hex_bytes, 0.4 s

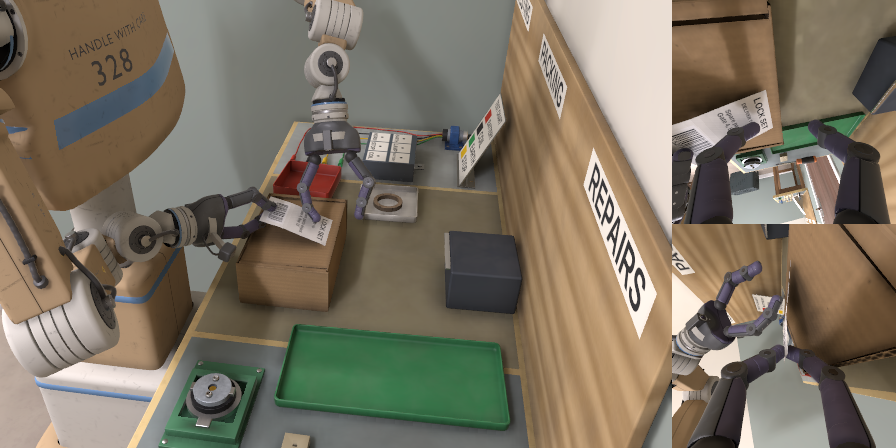R -108 545 867, 74 21 64, -31 95 4, 0, tips 0 -6 146, 0 7 146. L 7 545 861, 8 88 -47, 97 -17 -15, 56, tips 0 37 146, 0 -36 147. Base. Camera 1463, 1 55 83, 100 -1 0

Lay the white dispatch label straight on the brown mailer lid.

800800800800800800FED8008008008008008008557D38BE8008008008EB800800800800800800800800800
